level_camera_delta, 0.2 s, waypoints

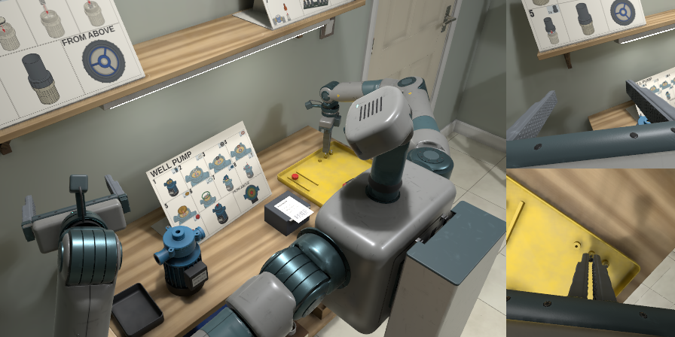R 285 1088 1546, 0 100 0, 37 0 93, 8. L -341 543 640, -44 28 85, 89 3 45, 128. Base. Camera 1939, -1 61 79, 100 1 0

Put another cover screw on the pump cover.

R481468475500479500493 L500500499500500500500 B500500500
